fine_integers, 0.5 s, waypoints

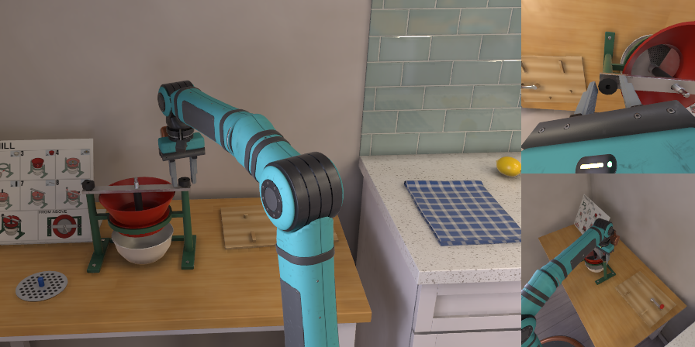R 669 181 231, 0 0 -100, -14 99 0, 40. Camera -682 284 902, 88 -20 -44, -23 -97 0
66889,18108,23091,2212,-31335,44,4033

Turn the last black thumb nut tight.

66862,18078,23078,20433,-23860,73,4033
